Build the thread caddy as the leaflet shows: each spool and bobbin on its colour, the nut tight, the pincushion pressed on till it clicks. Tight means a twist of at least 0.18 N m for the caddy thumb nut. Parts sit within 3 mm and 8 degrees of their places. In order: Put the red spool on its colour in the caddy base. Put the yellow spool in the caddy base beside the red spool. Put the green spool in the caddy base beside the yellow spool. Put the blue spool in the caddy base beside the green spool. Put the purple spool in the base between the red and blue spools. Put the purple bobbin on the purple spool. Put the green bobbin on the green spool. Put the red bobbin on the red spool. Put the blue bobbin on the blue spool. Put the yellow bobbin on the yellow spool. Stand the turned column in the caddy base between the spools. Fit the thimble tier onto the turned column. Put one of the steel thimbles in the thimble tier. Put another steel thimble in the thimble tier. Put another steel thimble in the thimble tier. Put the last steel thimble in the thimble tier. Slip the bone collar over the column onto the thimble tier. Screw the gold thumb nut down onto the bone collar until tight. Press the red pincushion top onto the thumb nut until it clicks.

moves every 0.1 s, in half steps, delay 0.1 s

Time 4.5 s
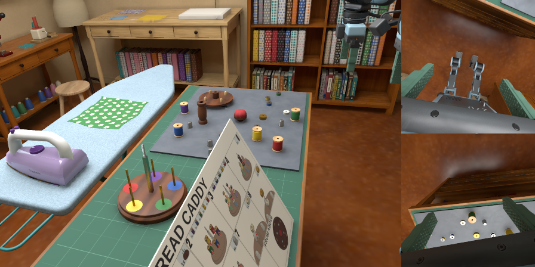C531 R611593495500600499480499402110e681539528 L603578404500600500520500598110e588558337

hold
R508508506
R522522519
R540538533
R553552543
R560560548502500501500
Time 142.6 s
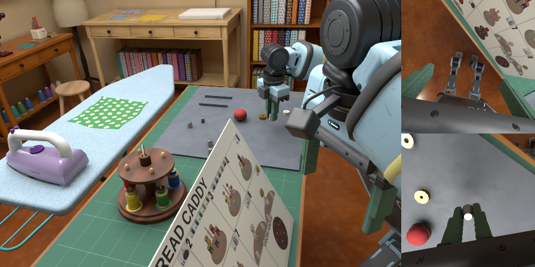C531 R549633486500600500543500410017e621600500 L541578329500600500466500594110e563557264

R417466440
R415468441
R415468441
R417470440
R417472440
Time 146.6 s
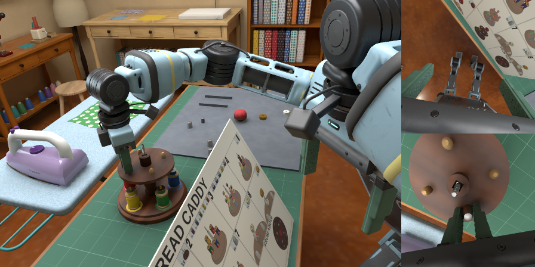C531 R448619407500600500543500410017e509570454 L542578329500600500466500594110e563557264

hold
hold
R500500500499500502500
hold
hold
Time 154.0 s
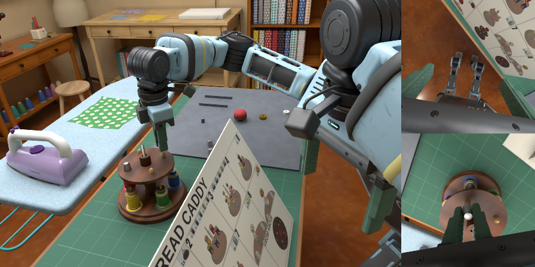C531 R470612418500600501543500410017e520570474 L542578329500600500466500594110e563557264

R499508502
R499518502
R499524502
R499522502
R500520500
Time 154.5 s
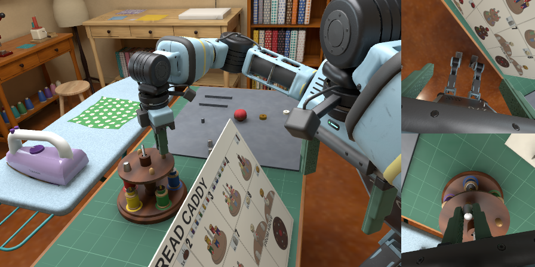C531 R469616418500600500543500410017e520571475 L542578329500600500466500594110e563557264

R500518500
R500510500
hold
hold
R500500500499500502514
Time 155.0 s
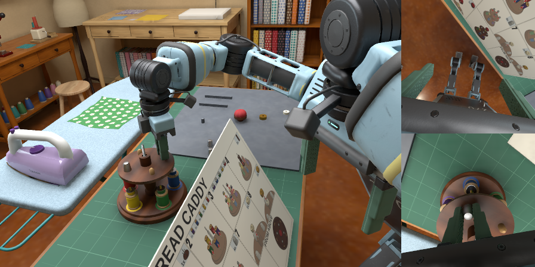C531 R470618418500600500543500410017e520572475 L542578329500600500466500594110e563557264

hold
hold
hold
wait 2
R500484500498500499500
R502468501
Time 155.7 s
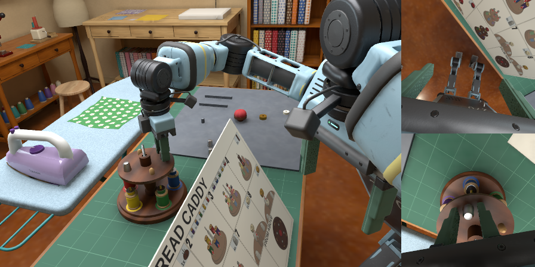C531 R469617418500600500543500410031e521571476 L541578329500600500466500594110e563557264

R507468510501496498500
R514478524501494498500
R527496549500488500500
R541512571500482500500
R547522582500480500500
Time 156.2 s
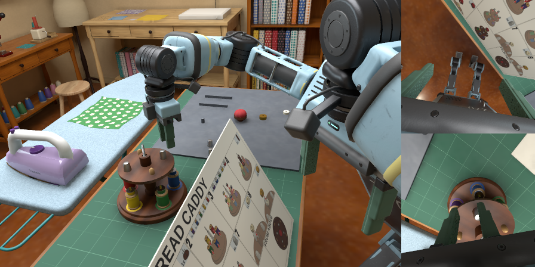C531 R475614428500600500551500414031e527573484 L541578329500600500466500594110e563557264

R548526580500480500500
R540526568500484500500
R532522556501486498500
R532520556501484498500
R535522559500482500500
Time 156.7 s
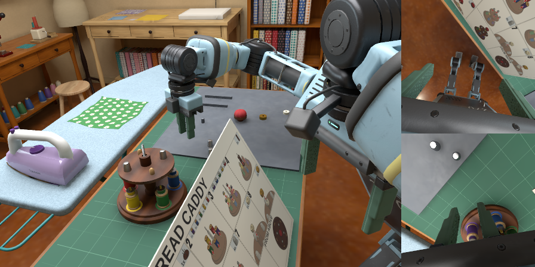C531 R486620447500600499564499423031e541583497 L541578329500600500466500594110e563557264

R538532567500480500500
R543542571503478499500
R542550573503476499500
R541554571500476500505e571548523
R532552556500482500500e563534517
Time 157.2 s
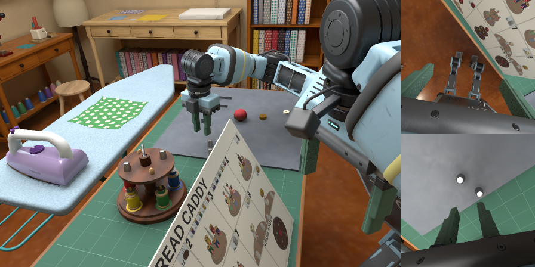C531 R496632466500600499579500439036e560597505 L541578329500600500466500594110e563557264

R523544536500488500500
R512524518500494500500
R504508506
hold
hold
hold
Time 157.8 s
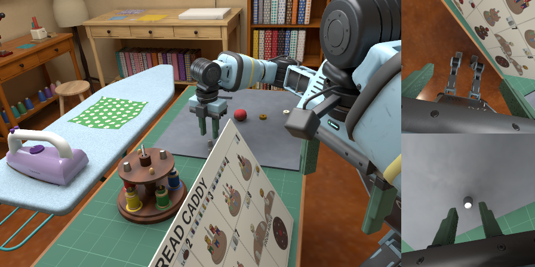C531 R500638471500600499582500443036e566601507 L542578329500600500466500594110e563557264

hold
R500514500503500499500
R500528500
R500532500
R500528500
R500524500
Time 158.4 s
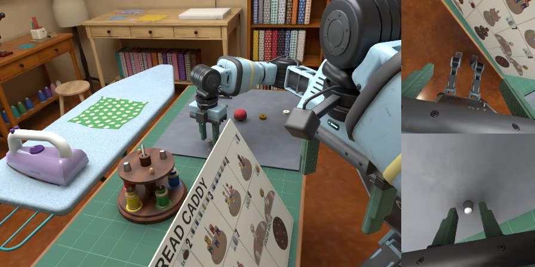C531 R500644471501600500582500443036e566601507 L542578329500600500466500594110e563557264

R500518500
hold
hold
R500500500500500500479
hold
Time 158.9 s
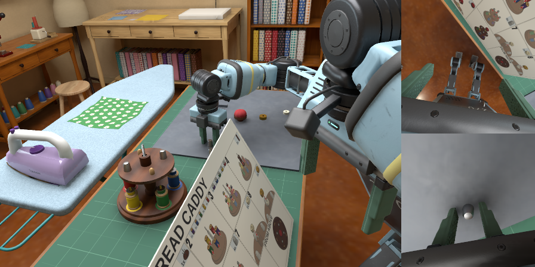C531 R500646471500600500582500443030e567601507 L542578329500600500466500594110e563557264

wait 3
R500500500500500500497
hold
hold
R498484499499500502500
R492466492499498502500
R476452474499490502500
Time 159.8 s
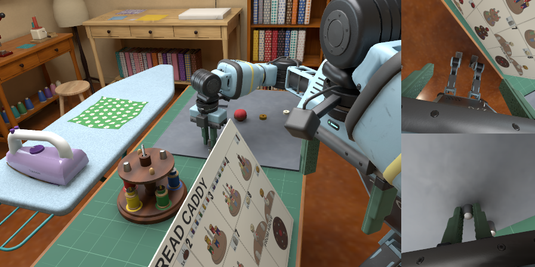C531 R499644471500600500582500443017e566601507 L542578329500600500466500594110e563557264

R459444458500484500500
R445442445501482498500
R441444441500480500500
R443450442500480500500
R447456446500482500500
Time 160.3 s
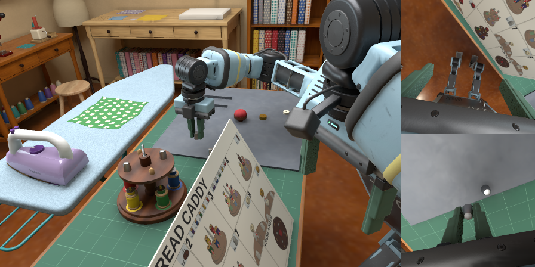C531 R487629458500600500590500457017e547588500 L541578329500600500466500594110e563557264

R453466453500484500500
R458474457499486502500
R456476456499488502500
R451472452500488500500e449470458
R443466442500486500500e441468446
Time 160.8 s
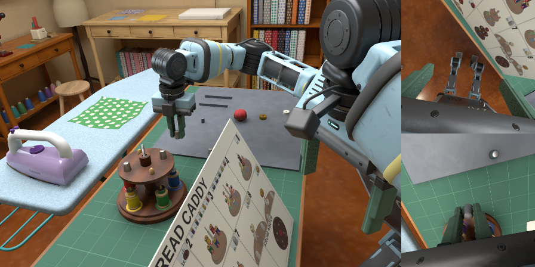C531 R474620445500600500595500470017e533578490 L542578329500600500466500594110e563557264

R435464434500484500500e439466436
R434464432500484500500
R437468435500484500500
R449480447499488502500
R461494463499492502500
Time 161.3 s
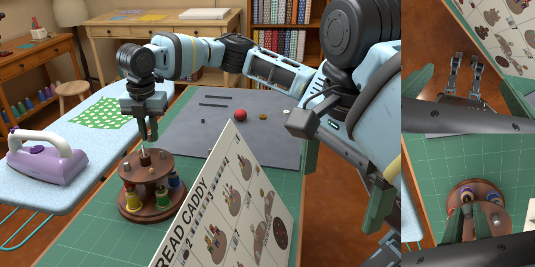C531 R457611427501600500599499484017e518569471 L541578329500600500466500594110e563557264

R479500482
hold
hold
hold
hold
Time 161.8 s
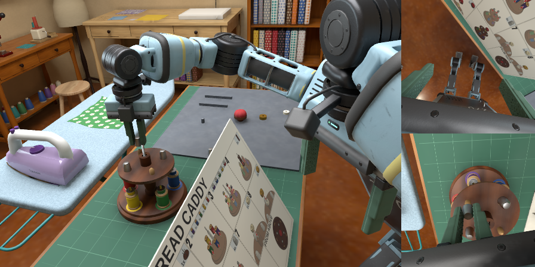C531 R454611424500600500599500487017e516569468 L542578329500600500466500594110e563557264

R498508499
R497518497
R498520499
R498516499
R500514500
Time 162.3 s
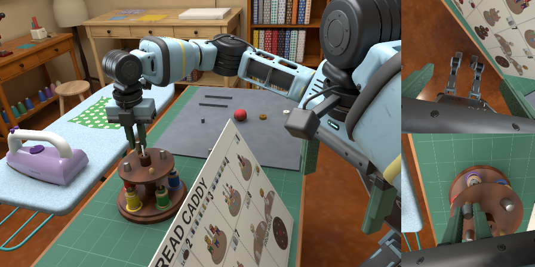C531 R453615423500600500599500487017e515570468 L541578329500600500466500594110e563557264

R500516500
R499516502
R500516500
hold
hold
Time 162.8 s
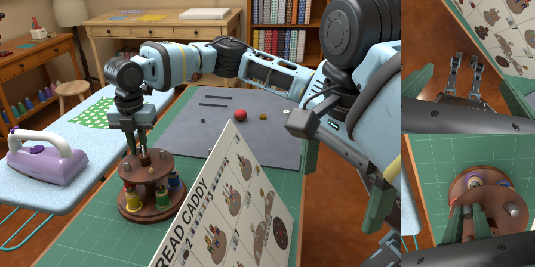C531 R453619423500600500599500487017e515571468 L541578329500600500466500594110e563557264

hold
R499500502500498500513
hold
R500500500
hold
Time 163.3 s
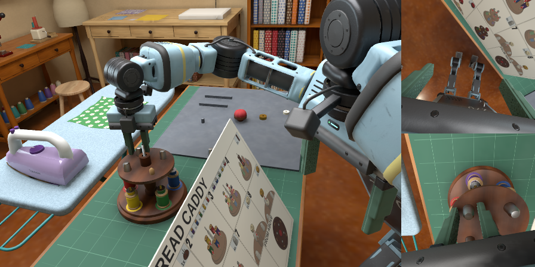C531 R453619423500600500599500487030e515571468 L542578329500600500466500594110e563557264

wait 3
R500484500
R502468501502500501500
R510468507
R521478516
R545496533
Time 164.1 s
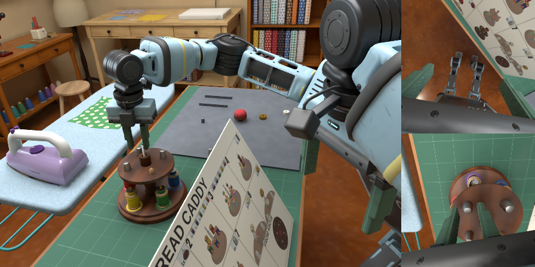C531 R455613424499600501599501487030e517569470 L542578329500600500466500594110e563557264

R564512548e545524568
R575524557e556536577
R576528555e560538572
R566526549
R555522539
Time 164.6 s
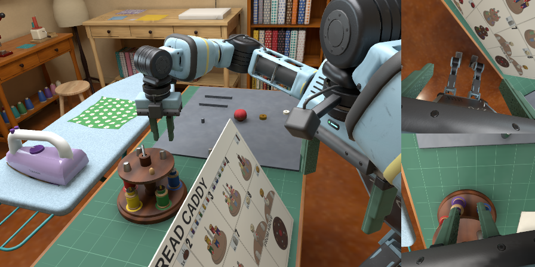C531 R472618438499600500599501487030e531577489 L542578329500600500466500594110e563557264

R550520535
R547522536
R553530539
R558540543
R562548547
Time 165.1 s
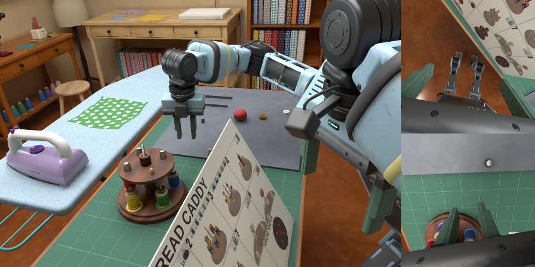C531 R487625448499600500599501487030e545587499 L541578329500600500466500594110e563557264

R565554546500502500505
R551552538
R534544526
R517526512
R505508502
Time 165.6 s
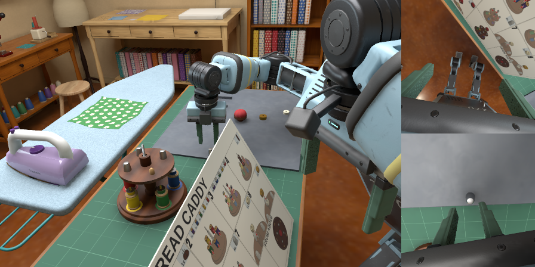C531 R500637458499600500599501487035e559598505 L542578329500600500466500594110e563557264

hold
hold
R499514502
R498528504499500497500
R499532502
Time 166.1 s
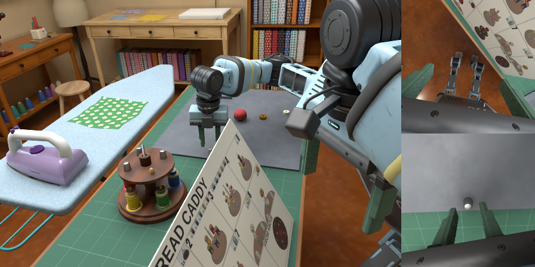C531 R500641459500600500599500487035e560598505 L542578329500600500466500594110e563557264

R500528500
R500522500
R500518500
hold
R500502500
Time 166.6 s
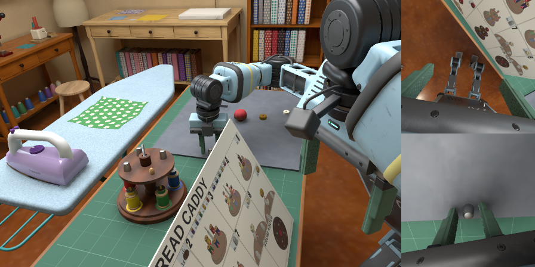C531 R500646459501600500599499487035e560599505 L542578329500600500466500594110e563557264

R500500500500500500479
hold
hold
hold
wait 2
R497482497
